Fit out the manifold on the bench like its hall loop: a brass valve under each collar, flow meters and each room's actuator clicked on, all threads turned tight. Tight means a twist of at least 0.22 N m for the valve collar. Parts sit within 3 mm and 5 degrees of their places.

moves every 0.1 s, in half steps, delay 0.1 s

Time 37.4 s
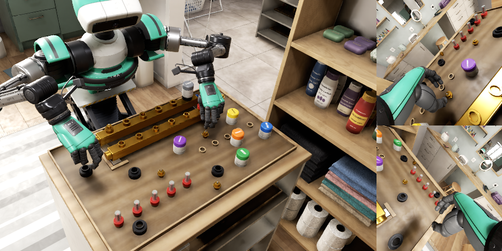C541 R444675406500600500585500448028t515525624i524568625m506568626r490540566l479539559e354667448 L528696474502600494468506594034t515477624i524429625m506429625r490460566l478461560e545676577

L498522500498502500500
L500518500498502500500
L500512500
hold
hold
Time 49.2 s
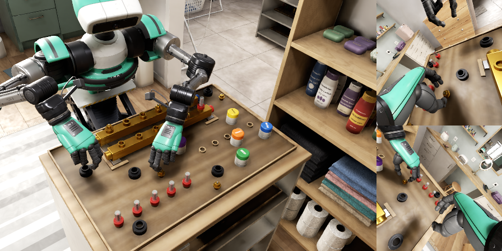C541 R444676406500600500585500447028t515525624i524568625m506568626r490540566l479539559e354667449 L491699426497600495538506592034t515478624i524429625m507429625r490460566l478461559e524675529

hold
L500502500
hold
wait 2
L502512498t500495500i500505500m500505500
L505520497t500490500i500510500m500510500
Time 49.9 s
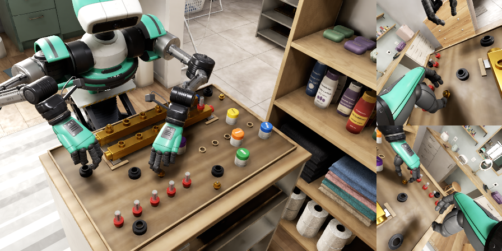C541 R444676406500600500585500447028t515525624i524568625m506568626r490540566l479539559e354667449 L491700426497600494538507592034t515478624i524429625m507429625r490460566l478461559e524676529

L504526499t501497500i499500500m500501500
L502524500t501491498i499503499m499504498r500500498l501500499
L500522500t500499500i500504500m500503500r499500500l501500501
L500526502t500499501i500503501r500500501
L502502502500500500500t500500501i500503501r500500501l500500501
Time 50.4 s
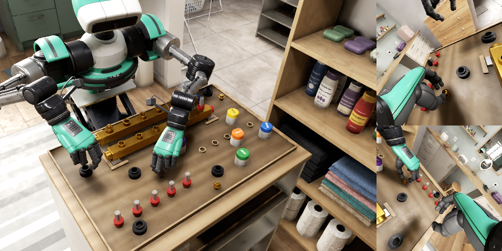C541 R444676406500600500585500447028t515525624i524568625m506568626r490540566l479539559e354666449 L492703425498600493538507592017t515469623i524437625m506437625r490460565l479461559e524677529

Lt500501500i500501500
R502498502 Lt501492498i499505499m499504499r500500498l500500499
Lt501485495i499509497m499508497r500500497l500500497
Lt502481494i499510497m499509496r500500497l501500497
L502502502500500500500r500500497
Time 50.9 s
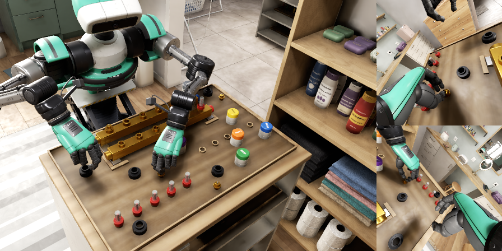C541 R444676406500600500585500447028t515525624i524568625m506568626r490540566l479539559e354667449 L492702425498600493538508592000t516459621i523444624m506444623r490460564l479461558e524677529

Lr500500497l501499498e502488500
Lr500500497l500500498
Lt501494498r500500497l500500498e503478503
Lr500500497l500500498
Lt501494498l500499498
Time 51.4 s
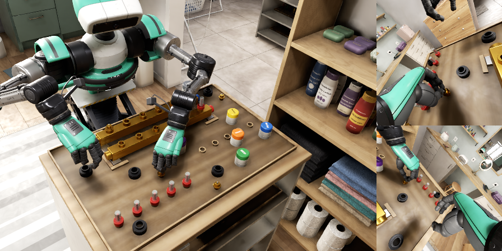C541 R444675406500600500585500447028t515525624i524568625m506568626r490540566l479539559e354667449 L492702425498600493538507592000t516454620i523445624m505447622r490460560l479460554e524676530

Lr500499498l500499498
Ll500499498
L500500500t499514504i501494501m501492503r500500508l500501507
L500492502t499520504i501488501m501486503
L498482502t499523504i501485502m501483503
L498478502i500489501
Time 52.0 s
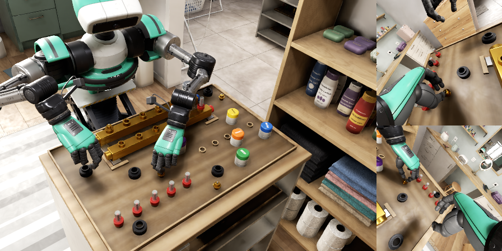C541 R444675406500600500585500447028t515525624i524568625m506568626r490540566l479539559e354667449 L492701425498600493538507592016t516468624i524437625m506437625r490460565l478461559e524675530

L496478499502500500500
L496492499
L496508499
L498516502
L500514502500500502500
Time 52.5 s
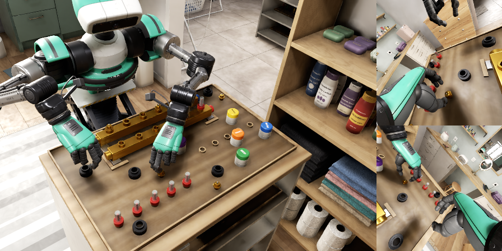C541 R444675406500600500585500447028t515525624i524568625m506568626r490540566l479539559e354667449 L491699425498600494538507592035t515478625i524429625m507429625r490460566l478461560e523673529

hold
hold
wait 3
L500512500
L502522500t500496500i500503500m500503500
L502530500t500493500i500509500m500509500
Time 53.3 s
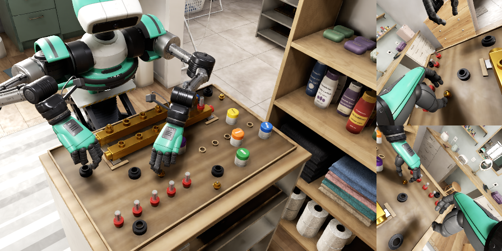C541 R444675406500600500585500447028t515525624i524568625m506568626r490540566l479539559e354667449 L491700425497600493538507592035t515478625i524429625m507429625r490460566l478461560e524674529

L502526500i500505500m500505500
L500520500t500494500i500506500m500506500
L500514502t500495500i500504500m500504500
L500510502t500498499i500502499m500502499
Lt500490497i499505498m499505498r500500498l501500498
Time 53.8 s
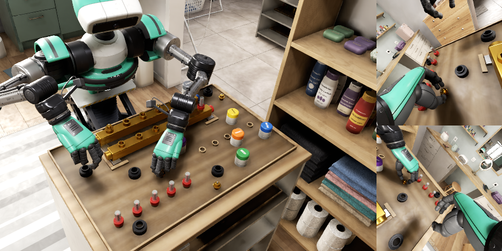C541 R444675406500600500585500447028t515525624i524568625m506568626r490540566l479539559e354667449 L492705425497600493538507592017t515470625i524437626m507437626r490460566l478461560e524677530

L500506500t500499500i500501500m500501500r499500500l501500500
L500508500m500501501
L500512500i500497501m500499501r500500501
L498514500t500493498i499502499m500503499r500500499l500500499
L498512500t501483494i499508497m499508496r500500497l500500497
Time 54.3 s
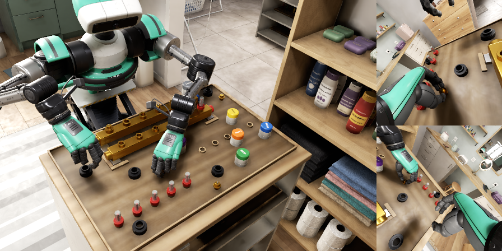C541 R444675406500600500585500447028t515525624i524568625m506568626r490540566l479539559e354666449 L492707425497600493538507592013t515467624i524439625m506439625r490460566l479461560e524678530

Lt502479493i499510497m499510496
Lt502481493r500500497l501500497
Lr500500497
Ll501499498
Li498508497r500500497l500500498
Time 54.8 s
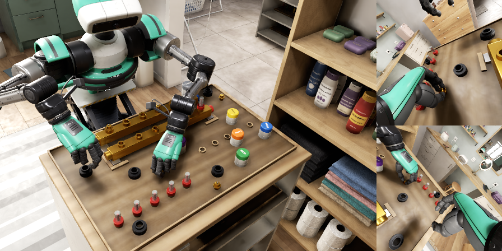C541 R444675406500600500585500447028t515525624i524568625m506568626r490540566l479539559e354667449 L491707425497600493538508592007t515463623i524441625m505442624r490460562l479461556e524678530

hold
L500498500r500499497l500500498
L500478502502496498500
L489456514500486500500e509464506
L474436533500476500500r500499498l500499499
L461438555500468500500
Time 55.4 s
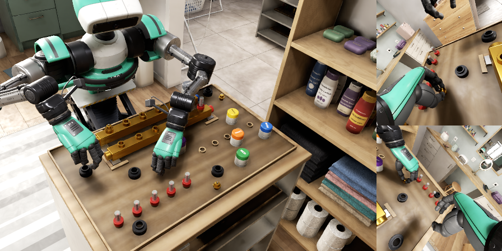C541 R444676406500600500585500447028t515525624i524568625m506568626r490540566l479539559e354667449 L491703426498600494535507594007t515463623i524441625m505442624r490459558l479460553e525676530

L452446569500464500500
L445458574500462500500r500498499l500499499
L442464578502460500500
L440470579502462500500e504456511
L441476581502462500500e499456506
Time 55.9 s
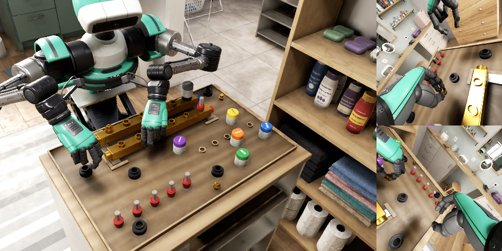C541 R444675406500600500585500447028t515525624i524568625m506568626r490540566l479539559e354666449 L480690442500600492505508600007t515463623i524441625m505442624r490457556l478458551e530667537

L441482583502462500500e490454498
L439486583502462500500e482460488
L440492579502464498500e476462480
L443498574502466498500e471464475
L453508564502470498500
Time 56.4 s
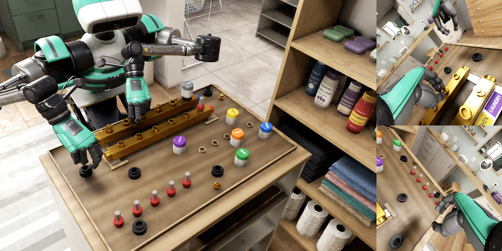C541 R444675406500600500585500447028t515525624i524568625m506568626r490540566l479539559e354666449 L465685463502600492472508596007t515463623i524441625m505442624r490457556l478458551e529658537

L463518549502476500500e476476480
L477522532502482500500e482474490
L486522517502490500500e490476498
L494516507e496484501
Le500492502
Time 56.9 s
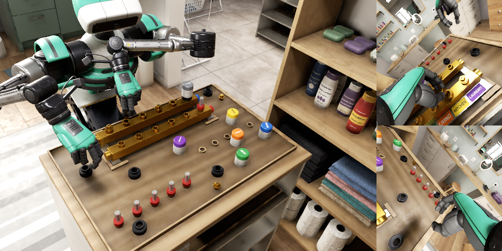C541 R444675406500600500585500447028t515525624i524568625m506568626r490540566l479539559e354666449 L458688474503600493455508589007t515463623i524441625m505442624r490457556l478458551e524652533

L500502498502500500500
hold
hold
hold
Lt501483494i498509497
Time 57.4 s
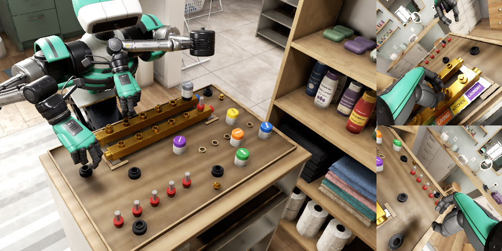C541 R444675406500600500585500447028t515525624i524568625m506568626r490540566l479539559e354667449 L457689474503600494454507589007t515463623i524441625m505442624r490457556l478458551e523651533

hold
hold
L500506500
L498510498
L498514498
L498512498
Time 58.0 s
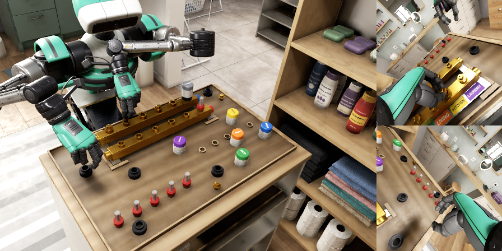C541 R444675406500600500585500447028t515525624i524568625m506568626r490540566l479539559e354667449 L457690474503600494454507589007t515463624i523441625m505441625r490457556l478458551e523651533

L500514500
L500516502
L500514502
hold
hold
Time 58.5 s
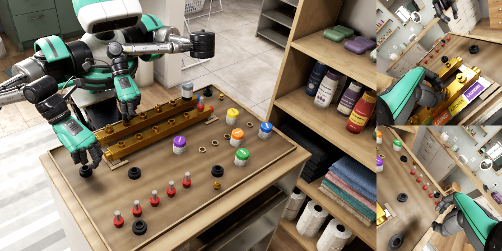C541 R444675406500600500585500447028t515525624i524568625m506568626r490540566l479539559e354667449 L457692473503600494454507589007t515463624i523441625m505441624r490457556l478458551e523653533

hold
L500514502t501477490i498513495m500512495
L500520502t501475489i498514494m500513494
L500526502
L500530500
L500538500
L500542502t504474488i497512495
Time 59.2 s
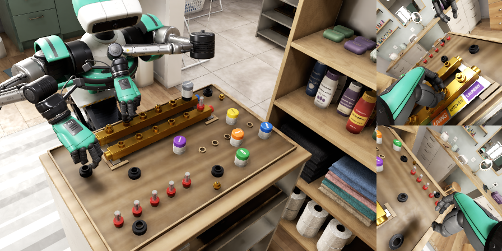C541 R444675406500600500585500447028t515525624i524568625m506568626r490540566l479539559e354667449 L457693473503600493454508589006t515463623i524442624m505442624r490457556l478458551e524653533

L500538502
hold
hold
L502522500
L502508500
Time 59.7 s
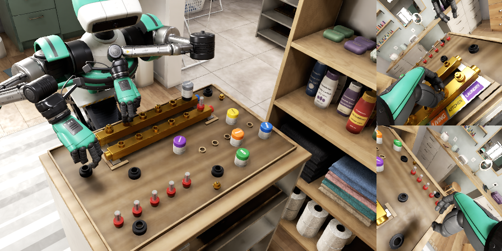C541 R444675407500600500585500447028t515525624i524568625m506568626r490540566l479539559e354667449 L457695473504600491454509589006t515462623i524441624m505441624r490457556l478458551e524654533

L502502500
L500498500
L500498502
hold
hold
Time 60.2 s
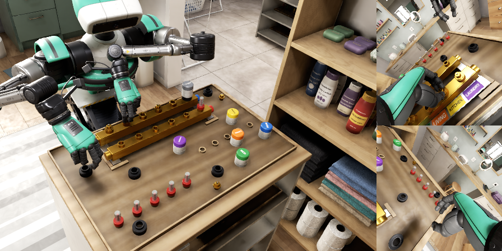C541 R444675406500600500585500447028t515525624i524568625m506568626r490540566l479539559e354667448 L457694473503600494455507589006t515462623i523441624m505441625r490457556l478458551e524654532

Lt502480492i499509497m500510496
L500502500t501493498i500503499m500504499
Lt500501500i500499500m500499500
L502496502i499500500m500499500
L505474505i499499500e502478511
L516450512t500501500i500499500m500499500
L543442530500502500500t500505500i500495500m500495500r500501501l500500501
L571448550500504500500t500512500i500489500m501489500r500502504l501502503
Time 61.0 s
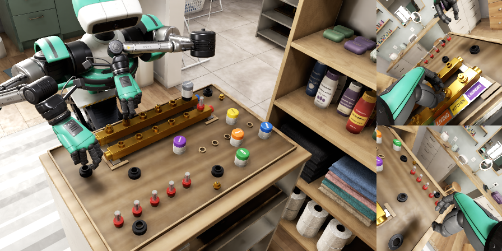C541 R444676406500600500585500447028t515525624i524568625m506568626r490540566l479539559e354667449 L459689474503600494454507589009t515464623i523440625m505440625r490457556l478458551e524651534

L593458563500504500500t500512500l501503504
L598466566500504500500r500501507l501502505e562508612
L598472566500506500500t500504501r500501505l500501504
L598476568i501500501r500501504l500500503
L600482569502504500500
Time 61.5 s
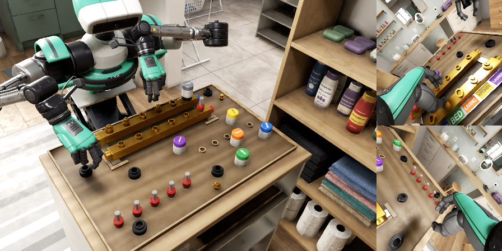C541 R444676406500600500585500447028t515525624i524568625m506568626r490540566l479539559e354667448 L480678488503600493458507590033t515477624i523429625m506429625r490459563l479461557e539653558

L600486569502504500500r500500502l501500502
L600490569500506498500e505530636
L600494569l500500501e492526641
L602498569500504500500
L602504569502504500500
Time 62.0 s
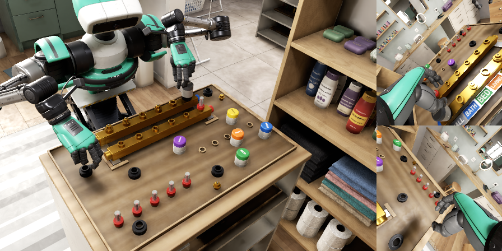C541 R444675406500600500585500447028t515525624i524568625m506568626r490540566l479539559e354667448 L505674505503600493462508592034t515478625i524429626m506429625r491460566l479461559e544662593

L602510567500504500500
L600520567500504500500
L598532566500504500500
L594544565500506498500
L584560557
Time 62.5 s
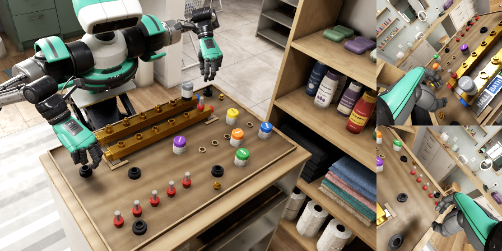C541 R444675406500600500585500447028t515525624i524568625m506568626r490540566l479539559e354667448 L531677521502600493465507593034t515478625i524429626m506429625r491460566l478461559e532669624

L569572548500504498500
L548578533500504500500
L530574521e472506525
L514562509500502500500
L505544503500502498500
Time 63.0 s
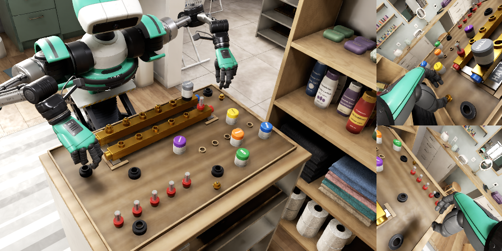C541 R444675406500600500585500447028t515525624i524568625m506568626r490540566l479539559e354667448 L546694532502600493469507595034t515478625i524429626m506429625r491460566l478461559e519670638

L502528502
hold
hold
hold
hold
L506504501
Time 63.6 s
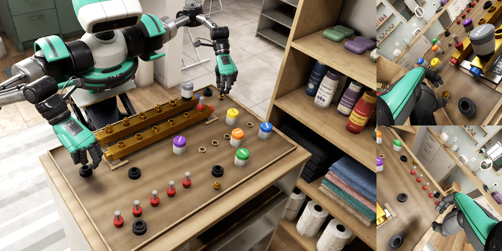C541 R444675406500600500585500447028t515525624i524568625m506568626r490540566l479539559e354666449 L547699532502600493470507595034t515478625i524429626m506429625r491460566l478461559e518670639

L512508503
L509514504
L503518503t500496500i500504500m501502501
L500522500t500494500i500506500m501508501
L500524500i500507500m500510500
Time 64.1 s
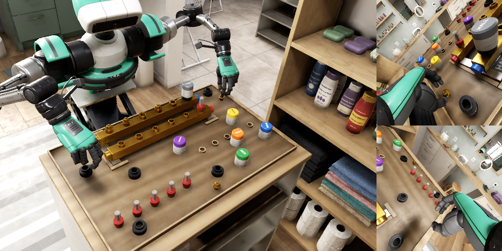C541 R444675406500600500585500447028t515525624i524568625m506568626r490540566l479539559e354666449 L549702533502600493470507595030t515476625i524431626m506430626r491460566l478461559e518670639

L500520500t500495500i500507500m500506500
L500514500t500495500m500503500
L500510500t500498500i499502500m500501500
Lt500494499i499504499m500504499
L500508502t500498500i500500499m500501500
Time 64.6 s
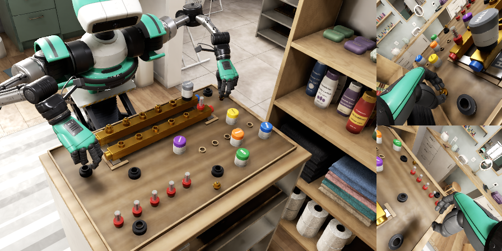C541 R444675406500600500585500447028t515525624i524568625m506568626r490540566l479539559e354666449 L549705533502600493470507595015t515469625i524439626m506439626r491460566l478461559e517669640

L500508500t500498500i500503500m500503500
L498512500t500498499m500502499
L498512500t501489496i499506498m500506497r500500498l500499498
Lt502482493i498509496m499508496r500500497l501500497
L500510502t502480493i498509496m499509496l501499497
